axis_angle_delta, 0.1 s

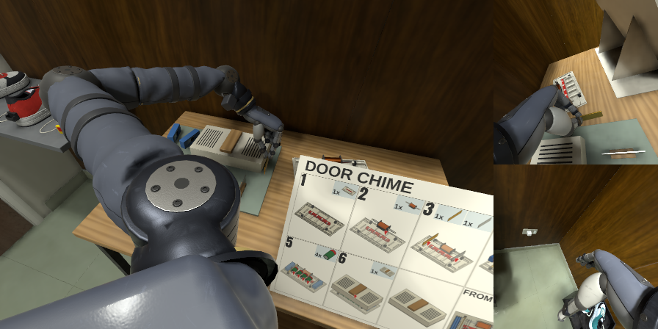R 631 -227 1122, 0 0 -100, 100 0 0, 96, tips 15 -12 123, 21 106 124, 4 106 125, -13 107 122, -28 104 102. L 310 505 888, -5 -27 -96, -91 40 -6, 0, tips 15 -40 124, 17 -50 125, 6 -45 63, -10 -42 56, -22 -41 51. Head 69 45. Camera 79 76 1331, 25 66 -71, 93 -36 0

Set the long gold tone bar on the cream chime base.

right position: 0.0 -0.1 0.0; rotation: 0.65 0.50 -0.58 0.1
left position: 5.8 -0.8 0.0; rotation: 0.15 -0.05 0.99 3.6; thumb: 0.3 -2.5 -1.2; index: 0.5 2.6 -1.4; middle: 0.0 0.0 0.0; ring: 0.0 0.0 0.0; little: 0.1 0.0 0.0
head: -0.1 0.0
